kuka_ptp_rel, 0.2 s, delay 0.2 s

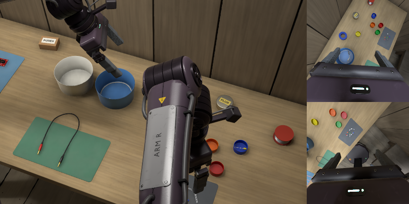R joints 117 15 -106 85 -84 27 157, 510 -47 298, 0 0 -100, 0 -100 0, 110. L joints 24 77 -11 114 -75 -4 95, 501 328 248, 46 -27 -85, -39 -92 9, 110. Torso joints 783. Camera 279 -422 1136, 23 53 -82, 91 -40 -1

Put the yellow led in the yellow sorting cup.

L: PTP_REL {A1 3.06, A2 -2.61, A3 -1.64, A4 0.55, A5 -0.96, A6 -1.20, A7 -1.61}
